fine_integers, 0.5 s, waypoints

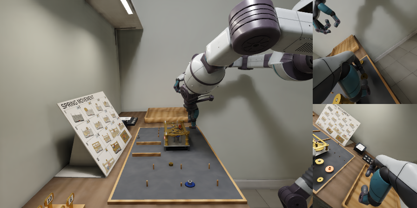R 639 -470 211, 0 0 -100, 100 9 0, 18, tips 24 31 133, 26 85 135, 9 54 93. L 621 -191 44, 1 0 -100, 8 100 0, 9, tips 24 -37 133, 26 -77 134, 9 -56 79. Base. Camera 793 851 357, 3 -99 -16, -100 -2 -3
63926,-47007,21106,-21154,-23215,23,1806,2379,3098,13325,2551,8498,13505,893,5391,9258,62093,-19084,4389,1177,31323,-26,891,2443,-3744,13299,2639,-7729,13443,901,-5622,7877,0,0,0

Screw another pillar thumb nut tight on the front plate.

63914,-46998,21131,-21158,-23219,27,1855,2387,3075,13326,2470,8558,13498,895,5412,9216,64430,-15583,12948,-1893,31564,68,0,2484,-4316,13122,2736,-7159,13223,903,-5632,7879,-33,-16,0
